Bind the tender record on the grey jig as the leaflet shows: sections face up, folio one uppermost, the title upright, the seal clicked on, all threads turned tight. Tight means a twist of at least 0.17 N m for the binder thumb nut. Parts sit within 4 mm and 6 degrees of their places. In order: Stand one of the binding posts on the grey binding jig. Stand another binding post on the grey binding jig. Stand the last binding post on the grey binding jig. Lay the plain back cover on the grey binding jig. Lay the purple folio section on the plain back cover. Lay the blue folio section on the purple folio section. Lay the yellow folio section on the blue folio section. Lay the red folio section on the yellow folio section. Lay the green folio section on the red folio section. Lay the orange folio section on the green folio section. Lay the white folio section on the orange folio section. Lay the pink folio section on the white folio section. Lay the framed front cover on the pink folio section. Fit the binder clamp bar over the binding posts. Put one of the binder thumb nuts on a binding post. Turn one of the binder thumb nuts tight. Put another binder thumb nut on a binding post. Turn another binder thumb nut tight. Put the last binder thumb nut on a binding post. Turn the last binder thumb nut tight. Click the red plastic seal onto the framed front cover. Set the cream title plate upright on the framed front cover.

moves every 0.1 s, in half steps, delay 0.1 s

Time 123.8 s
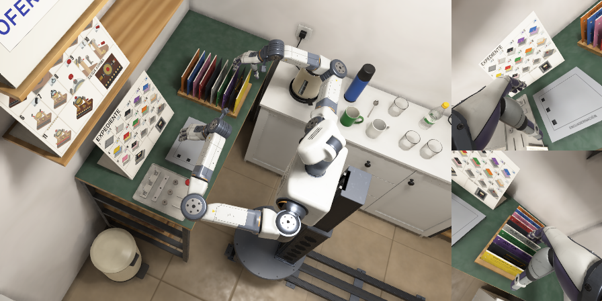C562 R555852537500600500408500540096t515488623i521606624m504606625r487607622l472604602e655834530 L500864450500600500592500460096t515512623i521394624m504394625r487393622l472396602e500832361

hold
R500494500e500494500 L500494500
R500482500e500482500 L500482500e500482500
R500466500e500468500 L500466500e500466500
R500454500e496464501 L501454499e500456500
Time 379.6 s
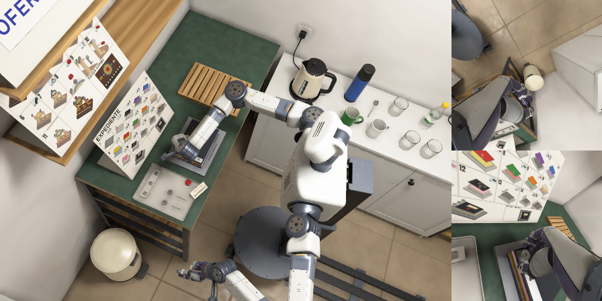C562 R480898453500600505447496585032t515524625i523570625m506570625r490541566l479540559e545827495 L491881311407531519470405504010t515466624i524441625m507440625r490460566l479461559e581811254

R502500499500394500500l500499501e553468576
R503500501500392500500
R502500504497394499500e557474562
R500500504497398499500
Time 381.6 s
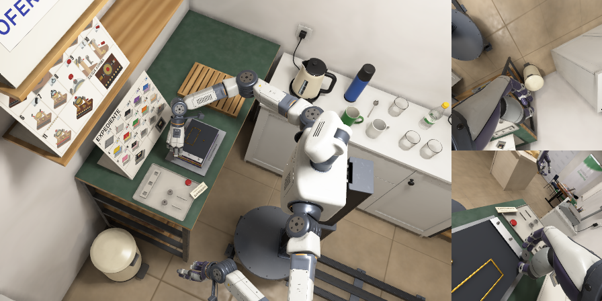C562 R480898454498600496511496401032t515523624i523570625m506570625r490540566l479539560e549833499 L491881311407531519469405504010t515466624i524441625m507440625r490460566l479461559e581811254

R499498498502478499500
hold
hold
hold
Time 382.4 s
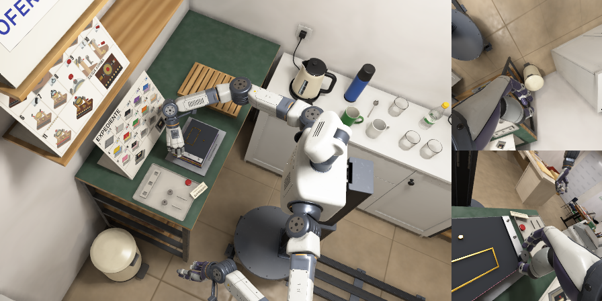C562 R480898454499600496527496404030t515524625i523569625m506568625r490540566l479539560e547833496 L491881311407531519469405504010t515466624i524441625m507440625r490460566l479461559e581811254

Rt500505500i500495500
Rt500502500i500495500
Rt501513496i500495498m500492497r500500499l500500499
Rt503528489i498488495m500484493r500500497l501500497
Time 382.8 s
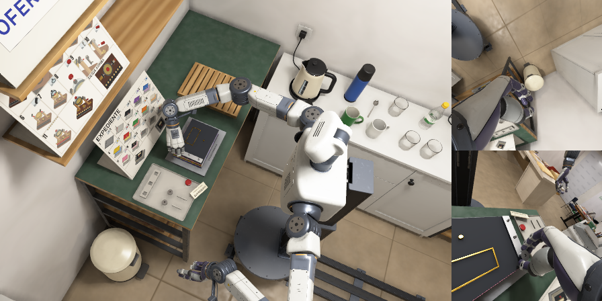C562 R480898454499600496527496404020t515529625i523563626m506564625r490540566l479539560e547833496 L491881311407531519469405504010t515466624i524441625m507440625r490460566l479461559e581811254

Rt503530488i498487495m499484493
Rt503529488m499483493r500500497l501501497
R502500499r500500497l501500497
R502502499500502500500t503527489m500485493r500500497l500500498
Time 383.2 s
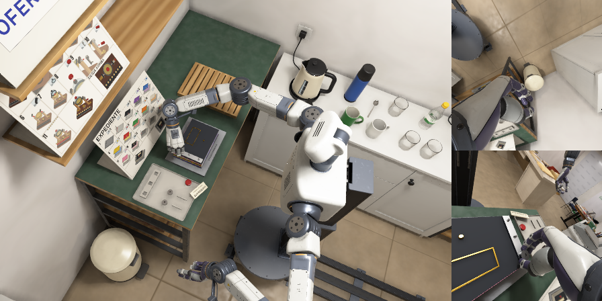C562 R480898454499600496527496404015t515532624i524561625m506562625r490540563l479539556e547834496 L491881311407531519469405504010t515466624i524441625m507440625r490460566l479461559e581811254

R502502499500506500500t502526489i498489496r500500497l500500498
R502502499500522500500t502524491i498490497m500486494r500500497l500500498
R502502499500560500500t502522492i498491497m500487495l500501498e546492559
R503502501500588500500t503521492i498492497m499488495r500501497l500501498
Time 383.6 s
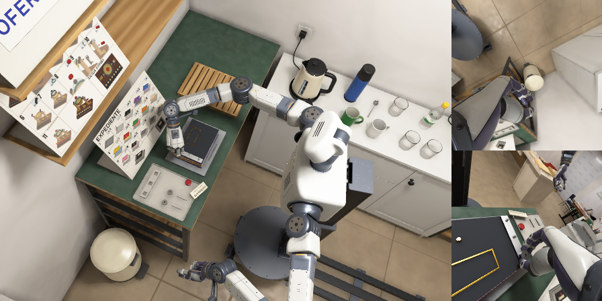C562 R480898454499600496519497402016t515531624i524561625m506562625r491540560l479539554e549834498 L491881311407531519469405504010t515466624i524441625m507440625r490460566l479461559e581811254

R503502501500592500500t504520494i499493498m499489496
R500502500500586500500t507517494i499494498l500501499e543464549
R499500498499576503500t509517495m500488495r499501499l500501499
R500500500499560503500t510516495i498496498
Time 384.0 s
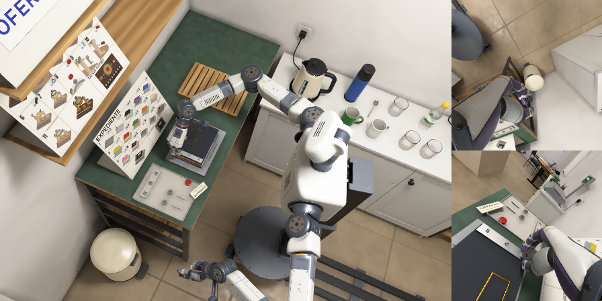C562 R481898454497600499456498410015t510532623i524560624m506563626r491541557l479540552e560829512 L491880311407531519470405504010t515466624i524441625m507440625r490460566l479461559e581811254

R500500500498550501500i498496499r499501499l500501499
R500500500500550500500i498495499r500502499e494448501
R502500499500550500500t510519494i498493498m499487494
R502502499499550498500
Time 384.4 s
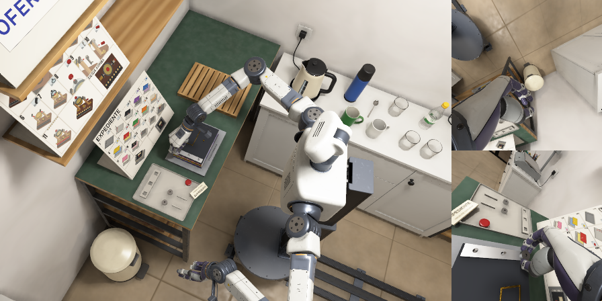C562 R481898454495600500421496438016t511532623i524561625m506563626r490543556l478542551e561817515 L491880311407531519469405504010t515466624i524441625m507440625r490460566l479461559e581811254

R500502500499552498500t510519494
R500502500500554500500t512519494m500486494
R499500503500554500500
R498502505500572500500t503516494i499496498m500484492e483530482
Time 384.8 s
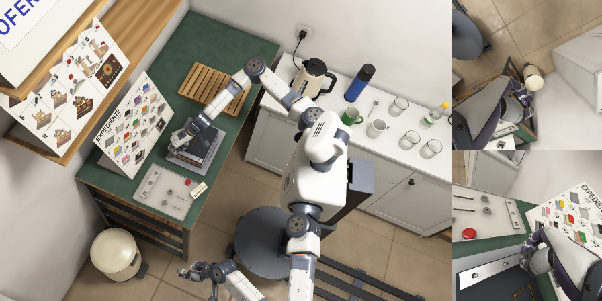C562 R481898453496600501406496467013t517533624i523559624m505564626r490543556l478542550e561820515 L491881311407531519469405504010t515466624i524441625m507440625r490460566l479461559e581811254

R498502505502598499500t496509497i499496499m500482492
R499500507503612501500t494507498i499498499e452532449
R503502510502614499500t494508497i500498499m499487495
R506502511502614499500t496505498i500499500m498489496e444530426
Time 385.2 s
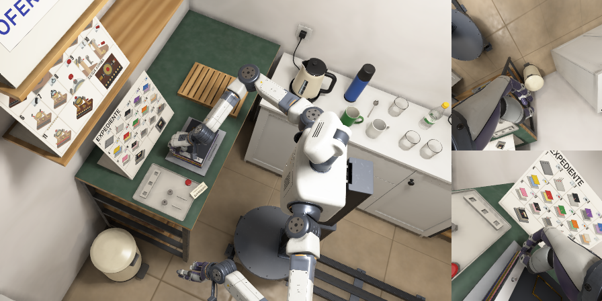C562 R479898452496600502405496530002t521543621i522556623m508563626r490543556l478542550e555827507 L490881311407531519469405504010t515466624i524441625m507440625r490460566l479461559e581811254

R508502511501614497500t496503499i500501501m497490496e443526417
R507504510503614496500t496502499i500502501m498490496
R508504507503612496500t496500499i500503500m499490496
R511504503500604496500t495500500i501503501m500491497e466518421
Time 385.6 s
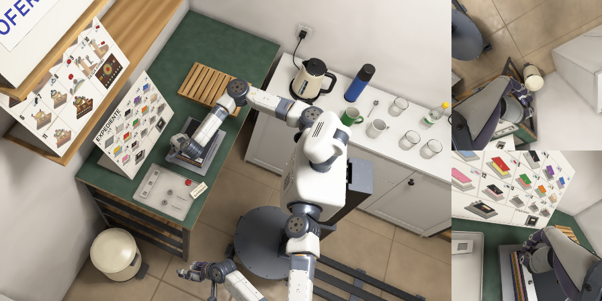C562 R478898453498600504468496595008t520538622i523557624m506565627r490543556l478542550e541835486 L490881311407531519469405504010t515466624i524441625m507440625r490460566l479461559e581811254

R513504502500588496500t497503499e468490433
R511504499500558496500t498511497i500496499m499489496r500500501l500500501e477482453
Rt499517494i499493498m498487495
hold
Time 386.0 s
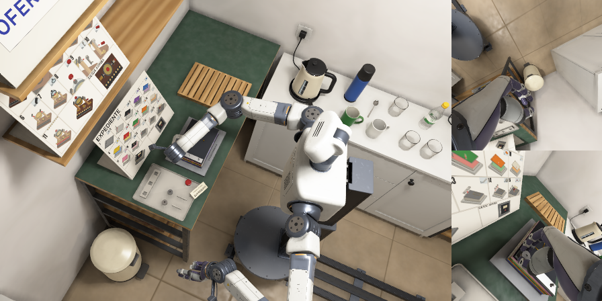C562 R479898454501600504519496598014t519534623i524560625m507565627r490543556l478542551e537833477 L491881311407531519469405504010t515466624i524441625m507440625r490460566l479461559e581811254

Rm499487495r500500499
Rt499514496m500489496r500500499
Rt500506498i499498499m500496498
Rt500499500i500501500m500501500r500500501
Rt500497500i500503500m500503500
